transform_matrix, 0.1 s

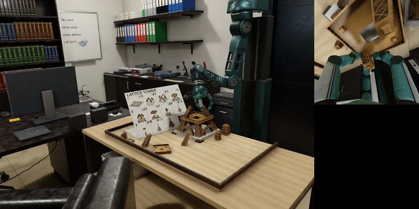R 380 -46 165, -27 12 -96, -87 -46 18, 37, tips 0 -27 152, 23 13 152, -24 14 152. Base. Camera 1535 806 594, -64 -72 -26, -74 68 -4
matrix: 0.416 -0.869 -0.268 0.380 -0.880 -0.459 0.124 -0.046 -0.231 0.184 -0.955 0.165; gripper: 0.037; thumb: 0.000 -0.027 0.152; index: 0.023 0.013 0.152; middle: -0.024 0.014 0.152
base: 0.000 0.000 0.000

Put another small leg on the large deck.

matrix: 0.416 -0.869 -0.268 0.382 -0.880 -0.459 0.124 -0.049 -0.230 0.184 -0.956 0.172; thumb: 0.000 -0.026 0.152; index: 0.023 0.014 0.152
